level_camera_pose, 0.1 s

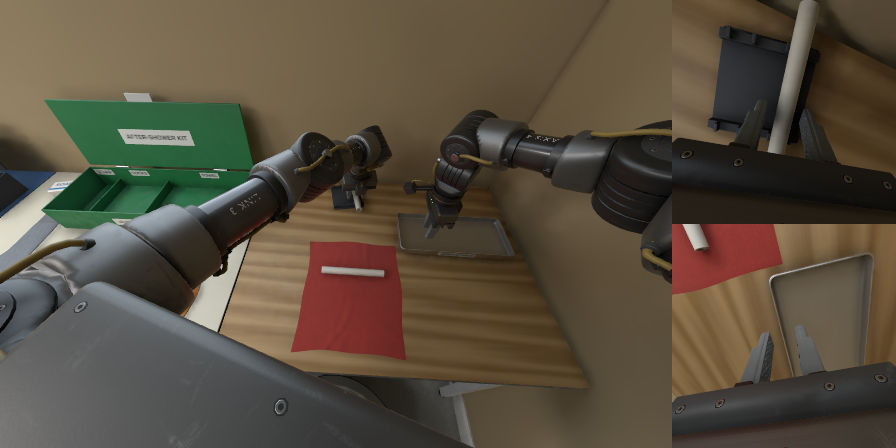R 259 526 412, 0 100 0, 7 0 100, 27. L 72 607 635, -4 95 31, 99 0 12, 40. Base. Camera 1438, 0 77 63, 100 0 0
R565631353500600500507500600027 L518652409496595531599500512040 B500500500

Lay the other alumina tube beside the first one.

L518652409496595531599500512000
